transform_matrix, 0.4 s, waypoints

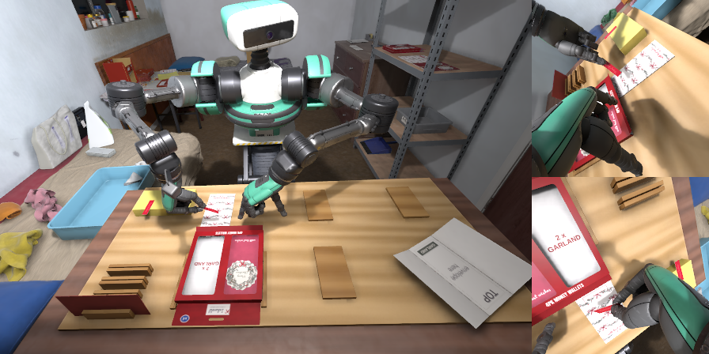R 535 -174 86, -40 54 -75, 22 -73 -64, 0, tips 15 39 124, 17 50 125, 6 45 63, -11 43 56, -22 42 50. L 555 -4 70, 7 5 -100, 0 100 5, 72, tips 15 12 123, 15 -106 124, 6 -43 74, -10 -40 66, -22 -39 60. Base. Camera 1010 29 542, -80 -3 -60, 0 100 -5
right matrix: 0.891 0.222 -0.397 0.535 0.421 -0.732 0.535 -0.174 -0.172 -0.644 -0.745 0.086; gripper: 0.000; thumb: 0.015 0.039 0.124; index: 0.017 0.050 0.125; middle: 0.006 0.045 0.063; ring: -0.011 0.043 0.056; little: -0.022 0.042 0.050
left matrix: -0.998 0.002 0.067 0.555 0.005 0.999 0.046 -0.004 -0.067 0.046 -0.997 0.070; gripper: 0.072; thumb: 0.015 0.012 0.123; index: 0.015 -0.106 0.124; middle: 0.006 -0.043 0.074; ring: -0.010 -0.040 0.066; little: -0.022 -0.039 0.060
base: 0.000 0.000 0.000

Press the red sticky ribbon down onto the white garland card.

right matrix: 0.978 -0.030 -0.204 0.541 0.095 -0.813 0.574 -0.154 -0.184 -0.581 -0.793 0.072; thumb: 0.018 0.049 0.120; index: 0.018 0.041 0.122; ring: -0.011 0.043 0.055; little: -0.022 0.041 0.051
left matrix: -0.998 0.002 0.067 0.555 0.006 0.999 0.046 -0.004 -0.067 0.046 -0.997 0.070; gripper: 0.071; thumb: 0.015 0.011 0.124; middle: 0.006 -0.044 0.074; little: -0.021 -0.039 0.059
